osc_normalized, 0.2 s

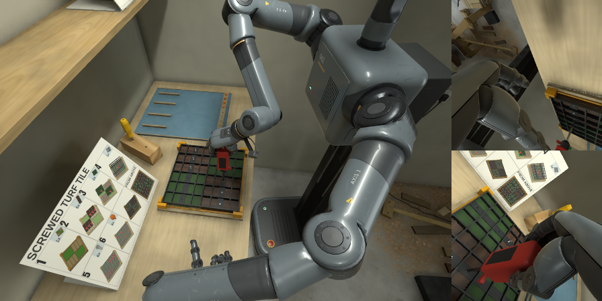R 435 47 1091, -5 -26 -97, 99 -12 -2, 35, tips 20 19 124, 26 71 125, 6 70 124, -14 43 57. L 486 367 1037, -3 -97 -24, 76 -18 63, 94, tips 17 8 123, 29 -101 125, 6 -103 125, -13 -40 67. Base. Camera 447 561 1726, -3 -63 -77, -100 5 0

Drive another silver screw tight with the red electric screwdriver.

[0.005, 0.000, 0.008, 0.007, -0.008, 0.189, 0.58, 0.000, 0.000, 0.000, -0.003, -0.007, -0.002, 0.000, 0.000, 0.000, 0.000, 0.000, 0.000, 0.000, 0.000, 0.000, 0.000, 0.000, 0.000, -0.96, 0.000, 0.000, 0.000, 0.000, 0.000, 0.000, 0.000, 0.000, 0.000, 0.000, 0.000, 0.000, 0.000, 0.000, 0.000]
